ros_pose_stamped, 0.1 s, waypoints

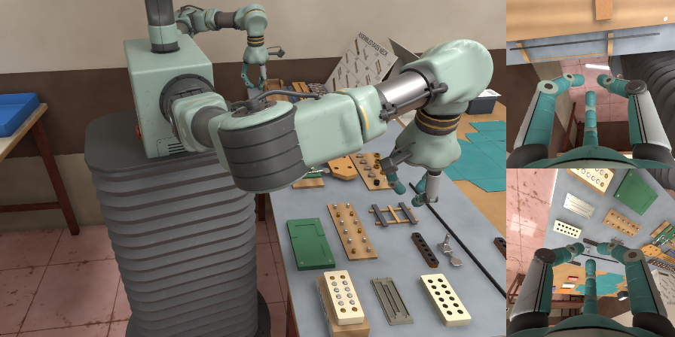R 364 -501 301, 11 17 -98, 27 94 19, 24, tips 0 -20 147, 17 10 147, -17 10 147. L 379 371 188, 2 1 -100, 19 -98 0, 23, tips 0 20 147, 17 -10 146, -17 -10 146. Base. Camera -72 -928 709, 26 80 -55, 95 -32 -2
right_pose: {position: {x: 0.3644, y: -0.5005, z: 0.3006}, orientation: {x: 0.143, y: 0.985, z: 0.091, w: 0.045}}
right_gripper: {position: 0.0237}
right_thumb: {thumb_x: 0.0000, thumb_y: -0.0201, thumb_z: 0.1465}
right_index: {index_x: 0.0170, index_y: 0.0099, index_z: 0.1466}
right_middle: {middle_x: -0.0170, middle_y: 0.0099, middle_z: 0.1466}
left_pose: {position: {x: 0.3788, y: 0.3715, z: 0.1879}, orientation: {x: -0.995, y: -0.094, z: -0.013, w: 0.003}}
left_gripper: {position: 0.0234}
left_thumb: {thumb_x: 0.0000, thumb_y: 0.0199, thumb_z: 0.1467}
left_index: {index_x: 0.0168, index_y: -0.0096, index_z: 0.1464}
left_middle: {middle_x: -0.0171, middle_y: -0.0102, middle_z: 0.1463}
base: {forward: 0.0000, left: 0.0000, turn_left: 0.000}

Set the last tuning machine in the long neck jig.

right_pose: {position: {x: 0.3673, y: -0.5350, z: 0.2397}, orientation: {x: 0.193, y: 0.968, z: 0.152, w: 0.045}}
right_gripper: {position: 0.0240}
right_thumb: {thumb_x: 0.0000, thumb_y: -0.0202, thumb_z: 0.1465}
right_index: {index_x: 0.0173, index_y: 0.0102, index_z: 0.1468}
right_middle: {middle_x: -0.0173, middle_y: 0.0102, middle_z: 0.1468}
left_pose: {position: {x: 0.3788, y: 0.3715, z: 0.1876}, orientation: {x: -0.996, y: -0.090, z: -0.014, w: 0.006}}
left_gripper: {position: 0.0226}
left_thumb: {thumb_x: 0.0000, thumb_y: 0.0197, thumb_z: 0.1468}
left_index: {index_x: 0.0160, index_y: -0.0088, index_z: 0.1463}
left_middle: {middle_x: -0.0176, middle_y: -0.0094, middle_z: 0.1464}
